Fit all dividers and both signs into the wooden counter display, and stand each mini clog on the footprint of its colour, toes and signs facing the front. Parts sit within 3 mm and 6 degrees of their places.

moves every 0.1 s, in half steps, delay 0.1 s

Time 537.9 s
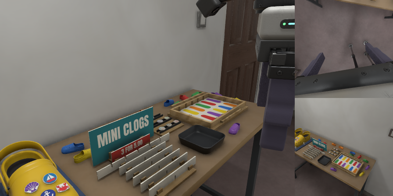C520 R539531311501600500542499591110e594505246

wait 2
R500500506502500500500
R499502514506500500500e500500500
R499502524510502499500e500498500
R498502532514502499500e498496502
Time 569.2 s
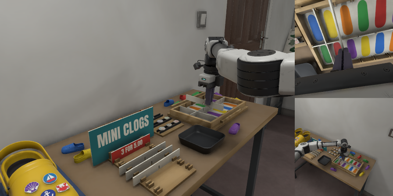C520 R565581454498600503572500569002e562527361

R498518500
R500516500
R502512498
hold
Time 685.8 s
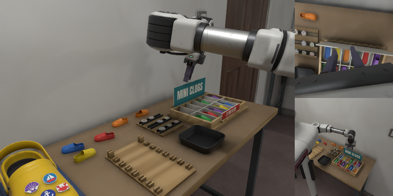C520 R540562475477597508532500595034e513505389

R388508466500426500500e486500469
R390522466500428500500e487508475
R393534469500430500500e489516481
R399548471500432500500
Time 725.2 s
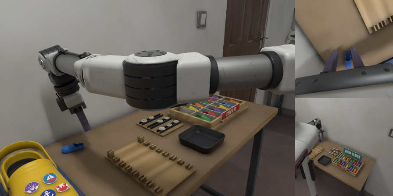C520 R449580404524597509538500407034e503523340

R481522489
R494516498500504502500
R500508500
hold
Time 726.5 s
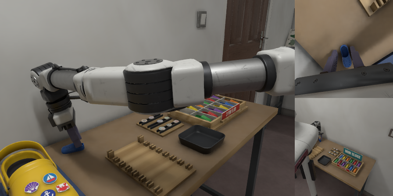C520 R445592402524597508531500405034e503528343

R500504500
hold
hold
hold
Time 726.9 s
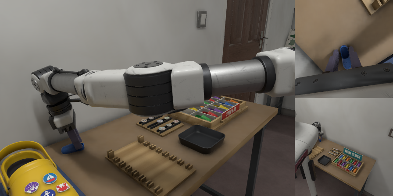C520 R445593402524597507531500405021e503528343

R500498500
R500486500
R500472500
R500452500
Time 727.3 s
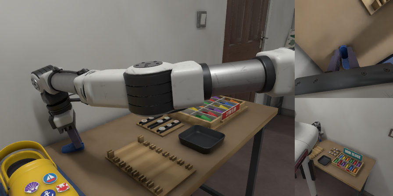C520 R445591402524597507531500405020e503527343

R502440500
R506440502500496500500
R514448509500490500500e499468486
R539466526500476500500
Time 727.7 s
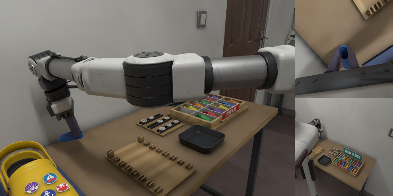C520 R446579402523597508533500405020e503521340

R566482541500460500500
R585494554500446498500
R593498559500440498500e511504450
R597500563502440500500e508496460
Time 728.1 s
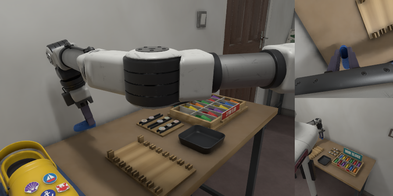C520 R460576411520597514560499420020e505521330

R597502563502440500500e508492468
R597502561502438498500
R597502561502438498500
R595500561500438500500e497486510
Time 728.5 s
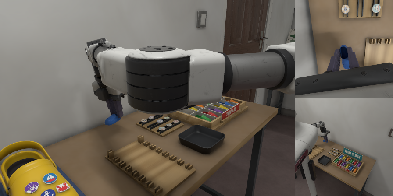C520 R480576424511597522589500453020e506519326

R595500561500438500500e495476524
R595500561502438500500e494472530
R595502559502440498500
R595498559500440498500
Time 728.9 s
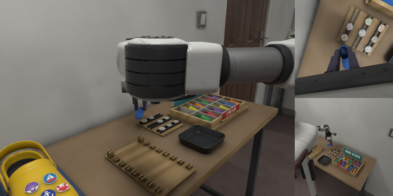C520 R500576436500597524600501496020e505514332

R595498559500438498500
R595502557500438500500
R593502555502440500500e499478598
R587502553502444498500e503480596
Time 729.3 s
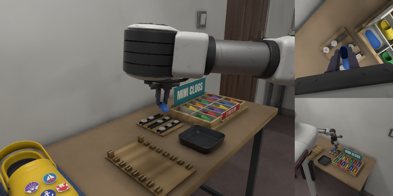C520 R520576448490597522592500539020e503510350

R578502546502450498500
R556512533500462498500
R535518522500476500500
R517522511500488500500
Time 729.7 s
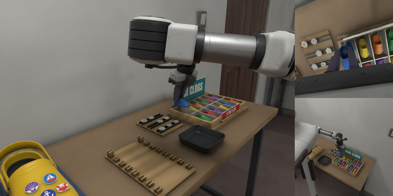C520 R535578457484597518575500566020e505509365

R508522502
hold
hold
R500500500
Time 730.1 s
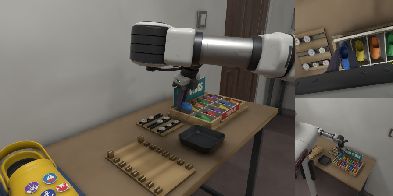C520 R536581457483597518573500569020e505511367

hold
R498502500
R498512500
R500522500
R500528502e500510504
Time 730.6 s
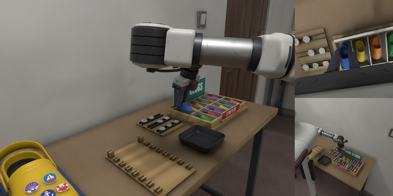C520 R536584457483597517573500569020e505513367

R500526502e500510504
R500524500e500508502
R500518500500498498514
R500512500500498500508
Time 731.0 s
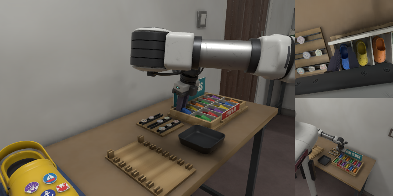C520 R536589458484597517573500569020e505515368

R500506500500500500500
R500502500
hold
hold
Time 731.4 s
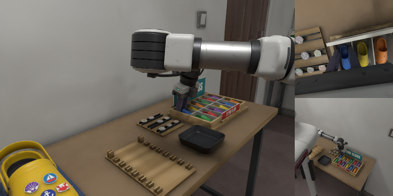C520 R536589458484597517572500569025e505515368

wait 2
R500500500500500500497
hold
R500494500
R500480500
R502462500
